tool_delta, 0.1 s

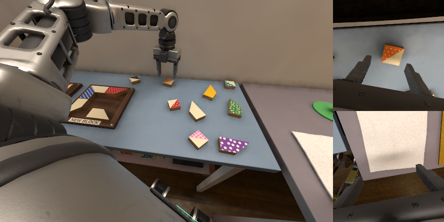R 508 126 17, 0 100 0, 99 0 -10, 110. L 2 288 502, 0 100 0, 91 0 -41, 70. Base. Head 32 48. Camera 349, 0 74 67, 100 0 0

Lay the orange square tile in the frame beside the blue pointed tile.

R500500500 L505507506500500498500 B500500500
